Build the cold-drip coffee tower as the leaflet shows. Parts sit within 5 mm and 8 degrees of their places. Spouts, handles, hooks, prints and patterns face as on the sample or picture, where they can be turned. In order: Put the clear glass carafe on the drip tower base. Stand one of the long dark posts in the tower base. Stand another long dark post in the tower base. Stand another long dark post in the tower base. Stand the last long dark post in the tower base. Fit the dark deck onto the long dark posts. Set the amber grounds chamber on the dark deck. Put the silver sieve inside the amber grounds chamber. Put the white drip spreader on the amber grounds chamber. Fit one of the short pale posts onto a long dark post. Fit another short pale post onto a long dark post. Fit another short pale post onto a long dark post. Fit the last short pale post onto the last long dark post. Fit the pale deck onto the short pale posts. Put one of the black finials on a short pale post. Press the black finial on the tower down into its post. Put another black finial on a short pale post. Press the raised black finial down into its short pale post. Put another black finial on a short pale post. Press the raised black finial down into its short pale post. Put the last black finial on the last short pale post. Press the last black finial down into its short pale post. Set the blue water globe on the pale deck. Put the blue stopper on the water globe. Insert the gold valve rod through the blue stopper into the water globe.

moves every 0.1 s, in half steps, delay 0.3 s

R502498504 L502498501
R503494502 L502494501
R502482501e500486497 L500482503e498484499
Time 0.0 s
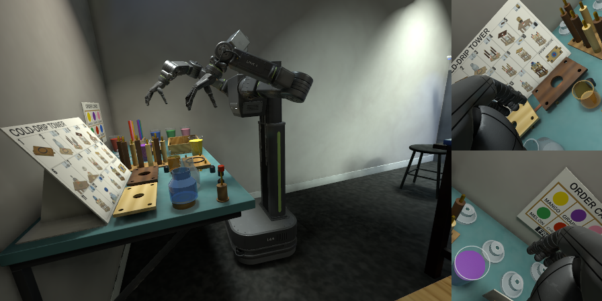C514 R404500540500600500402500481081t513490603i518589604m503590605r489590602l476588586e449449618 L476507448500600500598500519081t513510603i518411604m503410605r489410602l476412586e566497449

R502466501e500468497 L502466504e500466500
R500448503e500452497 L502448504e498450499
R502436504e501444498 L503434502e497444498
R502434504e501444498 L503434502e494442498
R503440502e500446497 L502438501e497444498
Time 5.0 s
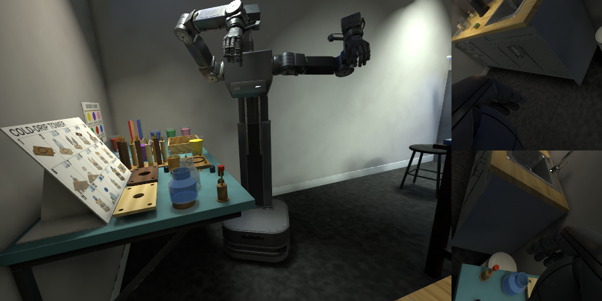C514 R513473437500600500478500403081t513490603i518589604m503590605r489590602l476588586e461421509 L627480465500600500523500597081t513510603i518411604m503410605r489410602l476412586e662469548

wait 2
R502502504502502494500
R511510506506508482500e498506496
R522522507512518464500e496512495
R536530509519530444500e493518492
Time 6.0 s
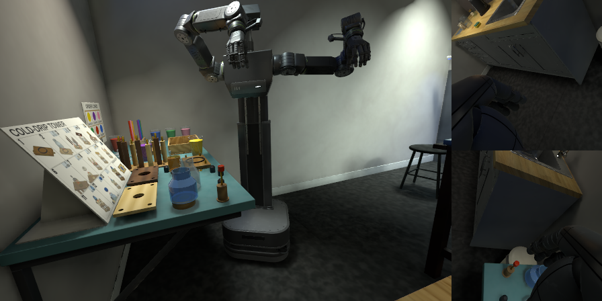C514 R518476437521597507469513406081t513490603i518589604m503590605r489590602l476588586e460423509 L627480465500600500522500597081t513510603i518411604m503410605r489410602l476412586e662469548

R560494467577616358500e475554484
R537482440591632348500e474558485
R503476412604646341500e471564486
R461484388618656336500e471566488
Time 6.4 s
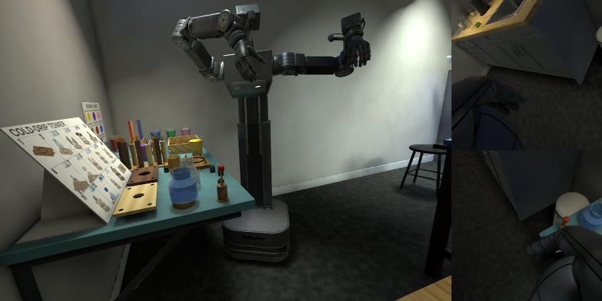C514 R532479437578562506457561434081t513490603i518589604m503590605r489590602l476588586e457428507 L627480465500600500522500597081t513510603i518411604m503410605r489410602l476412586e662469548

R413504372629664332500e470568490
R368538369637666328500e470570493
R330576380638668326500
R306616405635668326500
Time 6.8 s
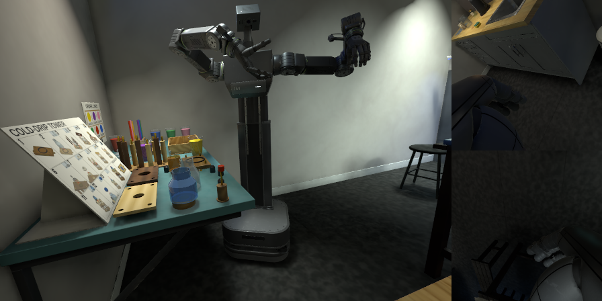C514 R533474421585494447509599504081t513490603i518589604m503590605r489590602l476588586e453437505 L627480465500600500522500597081t513510603i518411604m503410605r489410602l476412586e662469548

R297650438629668332500
R301672476617664340500
R319682512606660352500e478564506
R340682543595654366500e482556507
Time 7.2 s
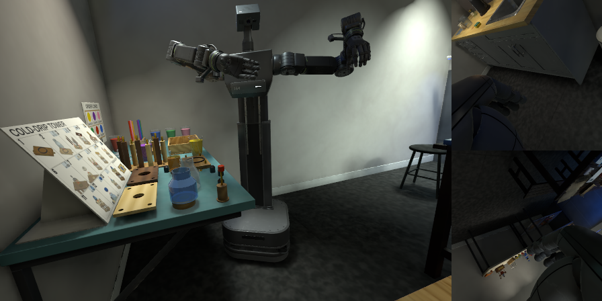C514 R505486400503514401594532507081t513490603i518589604m503590605r489590602l476588586e448448504 L627480465500600500522500597081t513510603i518411604m503410605r489410602l476412586e662469548

R368670563583644382500e485546506
R394652575572632401500e488542506
R417628578560616423500e491538506
R440602573550596440500e492530507
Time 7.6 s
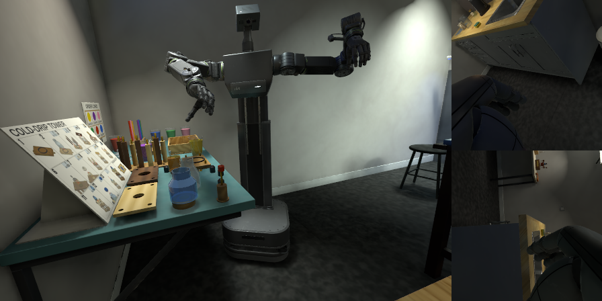C514 R473520404472584454557476421081t513490603i518589604m503590605r489590602l476588586e443460505 L627480465500600500522500597081t513510603i518411604m503410605r489410602l476412586e662469548

R460576560538574456500e496522505
R475550544524550471500
R486528525514528485500
hold
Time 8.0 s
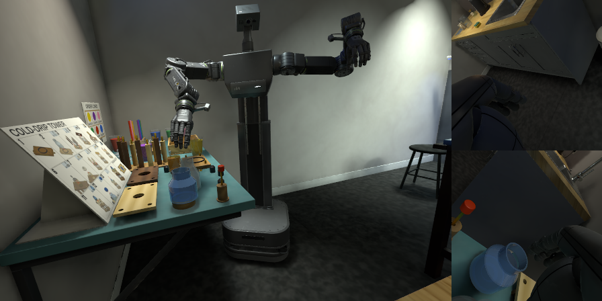C514 R463539416494600494497493400081t513490603i518589604m503590605r489590602l476588586e441465506 L627480465500600500522500597081t513510603i518411604m503410605r489410602l476412586e662469548

R498502506
hold
hold
hold
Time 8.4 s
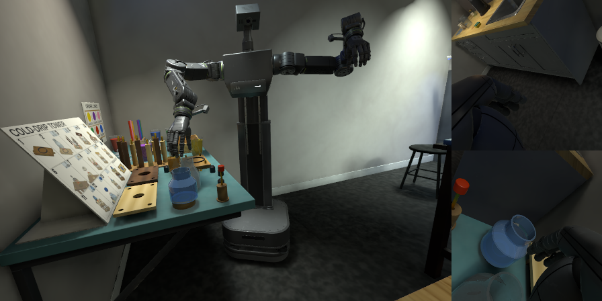C514 R461543419500600500485500401081t513490603i518589604m503590605r489590602l476588586e441466507 L627480465500600500522500597081t513510603i518411604m503410605r489410602l476412586e662469548

hold
hold
R498498503
R498498506
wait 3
R499498502
hold
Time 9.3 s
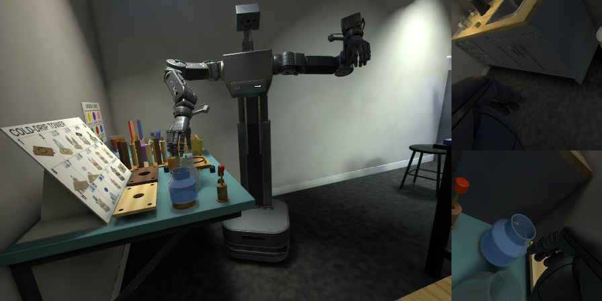C514 R461542419500600500484500401081t513490603i518589604m503590605r489590602l476588586e441466507 L627480465500600500522500597081t513510603i518411604m503410605r489410602l476412586e662469548

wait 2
Ri501500500r500487501l500496502
Ri502500500m501500500r500463494l502476506
Rm502500500r502447471l505451493
Rr502459455l506450469
Rr502481461l504471462
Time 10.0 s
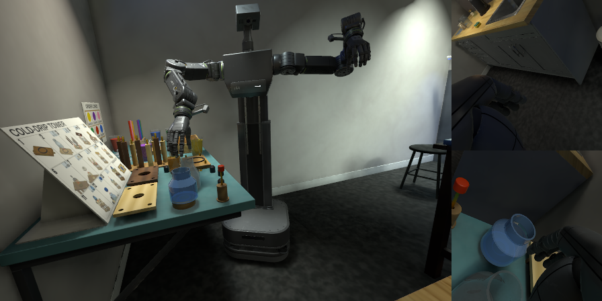C514 R461542419500600500484500401081t513490603i518589604m503590605r489583603l476585587e441466507 L627480465500600500522500597081t513510603i518411604m503410605r489410602l476412586e662469548

Rl501493471
Rl500500488
Rt500501500i500496501m500498500r500500498l500500495
R499508504t500507501i500492501m500493500
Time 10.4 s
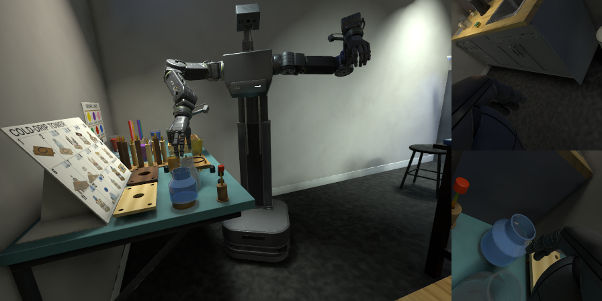C514 R461542419500600500484500401081t513489603i520589604m505590605r491534559l482532558e441466507 L627480465500600500522500597081t513510603i518411604m503410605r489410602l476412586e662469548

R499520504t500511501m500488500
R500534503500500497500t500508501i500495500
R500542503t500506500i500495500m500495500
R499542502t500505500i500497500l501500500
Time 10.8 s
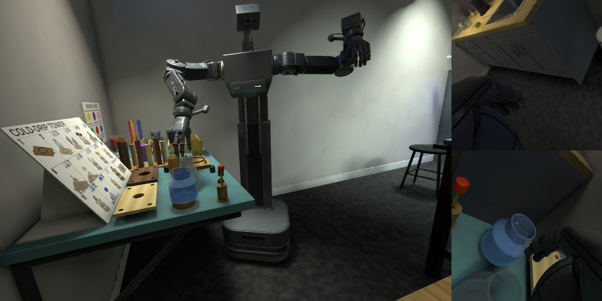C514 R461544419500600500485500401074t513496604i520582605m505583605r491534556l482533550e441467507 L627480465500600500522500597081t513510603i518411604m503410605r489410602l476412586e662469548

R498538503500500500500t500517501i500492501m500493500r500500498l501500499
R498524503t500501500i500499500m500499500r500500499l501500500
Rr500499500
Rr500500501
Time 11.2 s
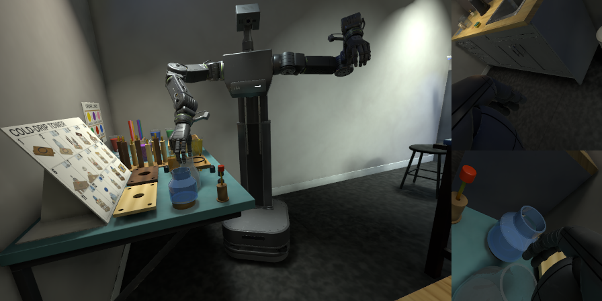C514 R461550419501600500484500401063t513502604i520578605m505578605r491534556l482533550e442471506 L627480465500600500522500597081t513510603i518411604m503410605r489410602l476412586e662469548

hold
hold
Rt500505500i500496500m500495500
Ri500495500
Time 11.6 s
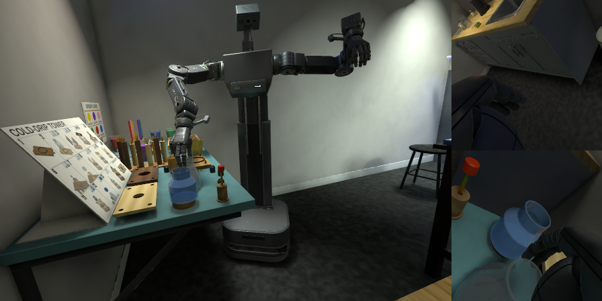C514 R461552419500600500484500401062t513503604i520577605m505577605r492534556l482533550e443473506 L627480465500600500522500597081t513510603i518411604m503410605r489410602l476412586e662469548

Rt500505500m500495500
Rt500505500i500495500m500495500
Rt500504500i500495500m500495500
Rt500504500i500495500m500495500
Rt500504500i500495500m500495500
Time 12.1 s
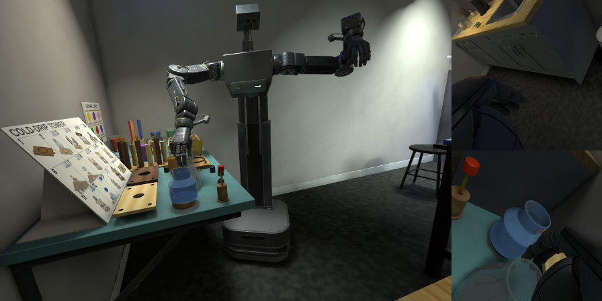C514 R461552419500600500485500401052t513507604i520572605m505572605r492534556l482533550e443473506 L627480465500600500522500597081t513510603i518411604m503410605r489410602l476412586e662469548

Rt500499500i500495500m500495500
Rt500503500i500499500m500499500
Rt500510499i500498500m500497499r500500498l500500499
Rt501517498i500496499m500496498l500500498
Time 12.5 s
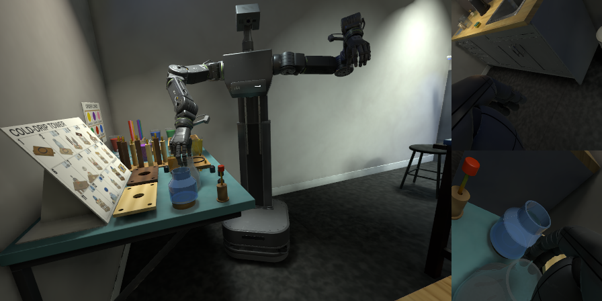C514 R461552419500600500485500401044t513510605i520567605m505567605r492534556l482533550e443473506 L627480465500600500522500597081t513510603i518411604m503410605r489410602l476412586e662469548

Rt501517498i500494499m500494498r500500497
R499492502i499491499m500491498l501500498
R499474504500498500500r500500498l501500498
R499450514500494500500r500500498e477458510
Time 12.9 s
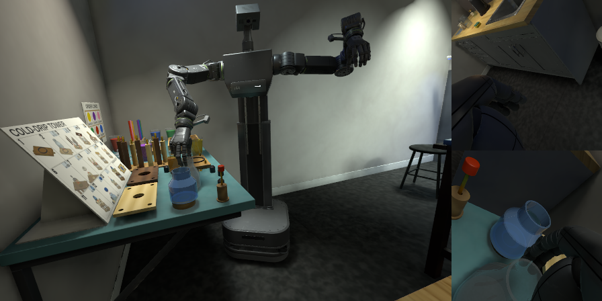C514 R461552419500600500484500401043t513512604i520567605m505567605r492534554l482533549e443473506 L627480465500600500522500597081t513510603i518411604m503410605r489410602l476412586e662469548

R497422538500490500500t501516497r500500498l500500498
R493412570500488500500
R492420604500486500500r500500498l500500498
R490438630501484498500
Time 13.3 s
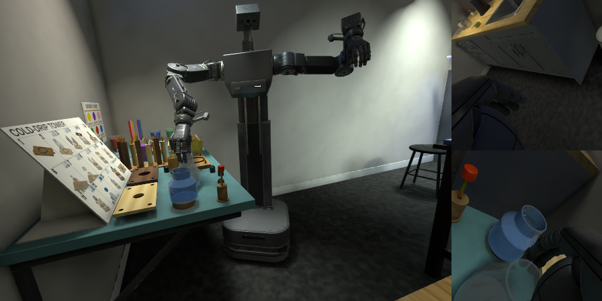C514 R461546421500600500487500401042t513512605i520566605m505566605r492534551l483533546e440468508 L627480465500600500522500597081t513510603i518411604m503410605r489410602l476412586e662469548

R491452646501484498500e408460599
R490460650501484498500r500501498l500501499e414468608
R490462653501484498500e424472615
R492464654501484498500 Le499500494
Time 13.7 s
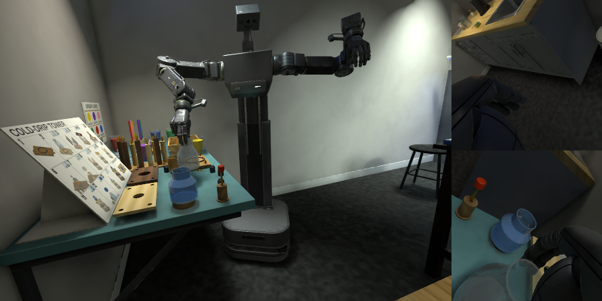C514 R460536436500600500494500400042t513512604i520566605m505566605r492533550l482533545e429460516 L627480465500600500522500597081t513510603i518411604m503410605r489410602l476412586e662469548

R492466654501486498500e434504635
R492470654501486498500e443522642
R490488653503484500500e452532647
R492514641503482500500r500501499l500501499e466538635
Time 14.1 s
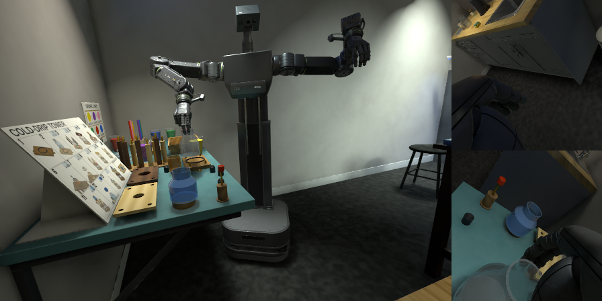C514 R458530462500600499503499400042t513512604i520566605m505566605r492534548l482534544e413455540 L627480465500600500522500597081t513510603i518411604m503410605r489410602l476412586e662470548

R493552612503480500500
R496580579502482501500
R498582546500486500500
R499566524500490500500
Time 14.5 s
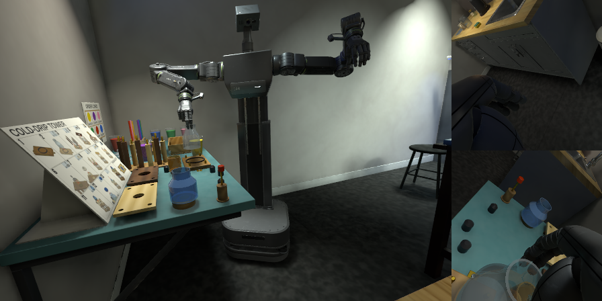C514 R457529483500600500511500401042t513512604i520566605m505566605r492535548l482534543e407459557 L627480465500600500522500597081t513510603i518411604m503410605r489410602l476412586e662470547

R500538513
hold
hold
R500500503
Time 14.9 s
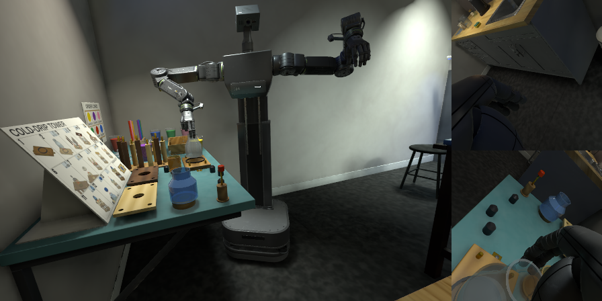C514 R456542490500600500519500402042t513512604i520566605m505566605r492535547l482535543e406465564 L627480465500600500522500597081t513510603i518411604m503410605r489410602l476412586e662470547

hold
hold
hold
R500504500501500498500
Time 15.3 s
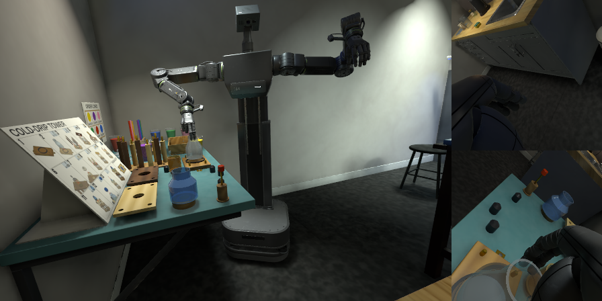C514 R456543490500600500519500402042t513512604i520566605m505566605r492535547l482535543e406465564 L627480465500600500522500597081t513510603i518411604m503410605r489410602l476412586e662470547

R500512500502500497500
R500516500
R500514500
R500512500
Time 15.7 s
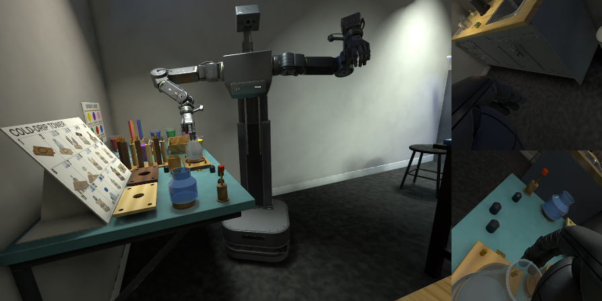C514 R456544490501600500519500402042t513512604i520566605m505566605r492535547l482535543e407466563 L627480465500600500522500597081t513510603i518411604m503410605r489410602l476412586e662470547

R500510503
R500508503
hold
hold
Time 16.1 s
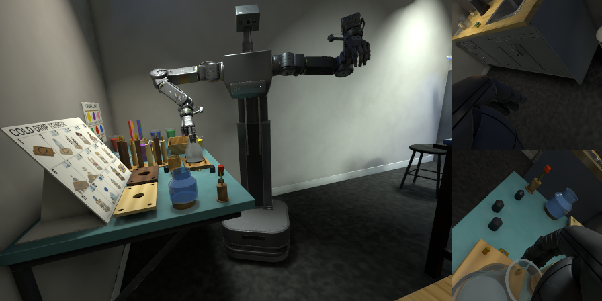C514 R456546490502600501519501402042t513512604i520566605m505566605r492535547l482535543e407466562 L627480465500600500522500597081t513510603i518411604m503410605r489410602l476412586e662470547

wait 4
R500500500
hold
hold
hold
Rt500512498i499494499m500494499r500501500
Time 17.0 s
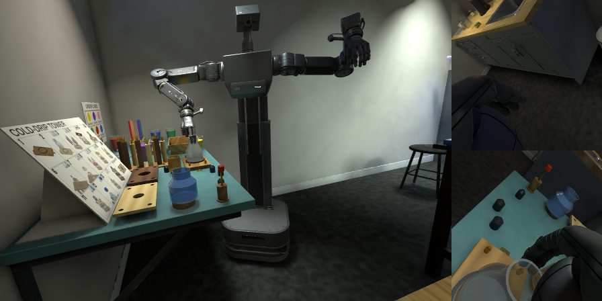C514 R457547490502600501519501402042t513512604i520566605m505566605r492535547l482535543e407467561 L627480465500600500522500597081t513510603i518411604m503410605r489410602l476412586e662470547

Rt500504500i500498500m500498500
Rt500499500i500501500m500501500r500499500
R500500503t500499500i500502500r500499500
Rt500499500i500502500m500502500
Rt500498500i500503500m500503500
Rt500495500i500505500m500506500r500500501l500500501
Rt500495500i500506500m500506500l501498502
Ri500504500r500499505l500498504
R499500502r500499504l500499503
R499496502l500500502
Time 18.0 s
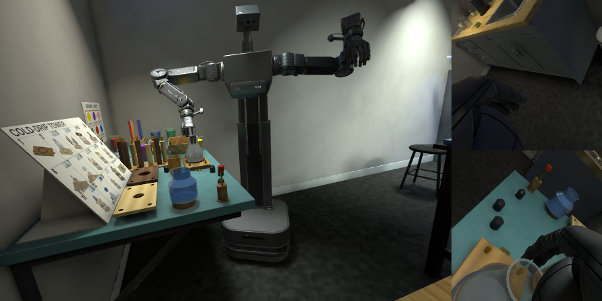C514 R457547490502600501519501402050t513508604i520570606m505570605r492535547l482535543e407467561 L627480465500600500522500597081t513510603i518411604m503410605r489410602l476412586e662470547

R499482502500496500500r500500502l500500501
R494460501500492500500l500500501
R477432500500484500500r500500502l500500501
R456412499500478500500r499500503l501500503
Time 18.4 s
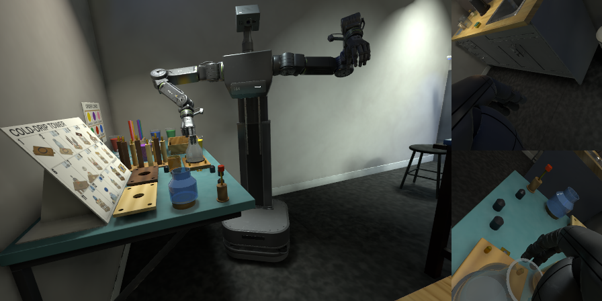C514 R457547490502600501519501402057t513504604i520574606m505574605r492534552l482533547e407467561 L627480465500600500522500597081t513510603i518411604m503410605r489410602l476412586e662470547

R423418500500472500500
R394434498500470500500
R374456495498470499500
R360468493497470500500
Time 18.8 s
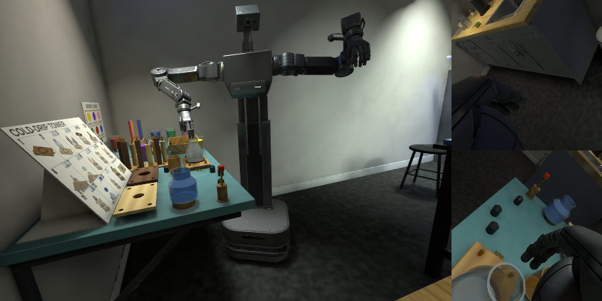C514 R453539490501600501526501403058t513504604i520574606m505574605r492534554l482533548e406464567 L627480465500600500522500597081t513510603i518411604m503410605r489410602l476412586e662470547

R358478493497470500500
R355480494497470500500
R354482495497472500500
R355482494497472500500
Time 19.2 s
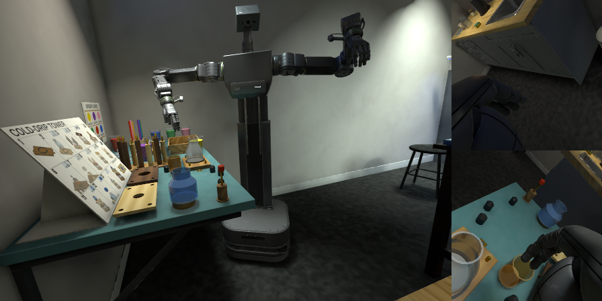C514 R432530489501600502543501410058t513504604i520574606m505574605r491534556l482533550e406463578 L627480465500600500522500597081t513510603i518411604m503410605r489410602l476412586e662470547

R360482493497472500500
R371486496499474502500
R401496496499480502500
R434508498499486502500
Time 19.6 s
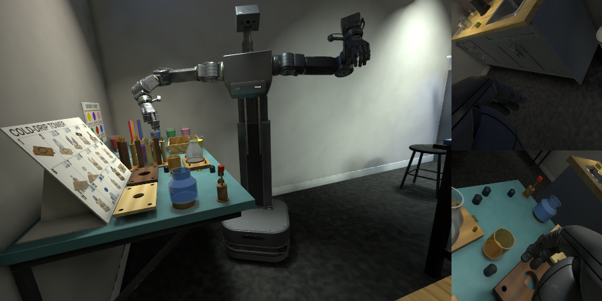C514 R411528488501600501555500416058t513504604i520574606m505574605r491534556l482533550e406463575 L627480465500600500522500597081t513510603i518411604m503410605r489410602l476412586e662470547

R464512501
hold
hold
hold
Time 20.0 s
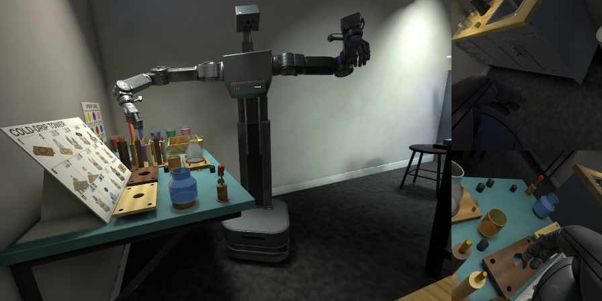C514 R393527487501600500564499423058t513504604i520574606m505574605r491534556l482533550e406462567 L627480465500600500522500597081t513510603i518411604m503410605r489410602l476412586e662470547

hold
R501514498t500503500i500498500m500497500
R501528498t500505500i500492500m500495500
R501548498t500505500i500494500m500495500
R502562501t500505500i500496500m500495500
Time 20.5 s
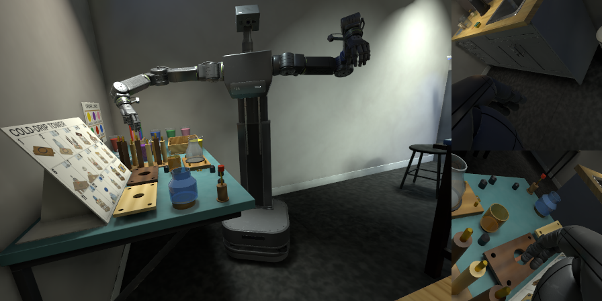C514 R391528487500600500566500424058t513504604i520574606m505574605r491534556l482533550e406463565 L627480465500600500522500597081t513510603i518411604m503410605r489410602l476412586e662470547

R502572501t500505500i500496500m500495500
R502576501
R500574503i500498500m500499500
R500568503t500508499i500496499m500496499r500500498l500500499
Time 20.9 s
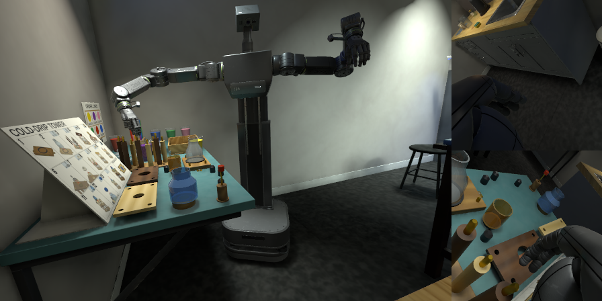C514 R391536486501600500566500424046t513510604i520568606m505568605r491534556l482533550e407465561 L627480465500600500522500597081t513510603i518411604m503410605r489410602l476412586e662470547

R500554503t500501500i500499500m500499500r501500500l500499500
R502542501t500506499i500497499m500496499r500500499l500500499
R500526503t500498500i500502500m500501500r500500501l500500501
hold
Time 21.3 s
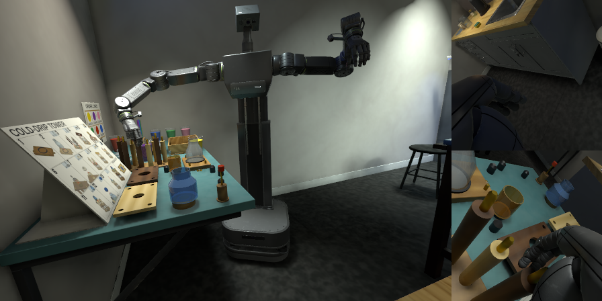C514 R391546486501600500566500425039t513514604i520564605m505565605r491534555l482533550e407469558 L627480465500600500522500597081t513510603i518411604m503410605r489410602l476412586e662470547

hold
hold
hold
Rt500504500i500496500m500496500
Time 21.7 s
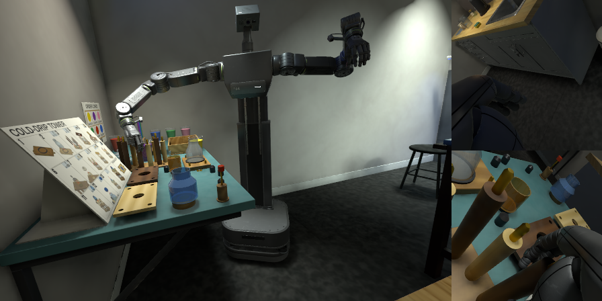C514 R391552486501600500566500424036t513516604i520564605m505564605r492534556l482533550e408472556 L627480465500600500522500597081t513510603i518411604m503410605r489410602l476412586e662470547

hold
Rt500504500i500496500m500496500
Rt500503500i500496500m500496500
Rt500503500i500496500m500496500
Rt500503500i500496500m500496500
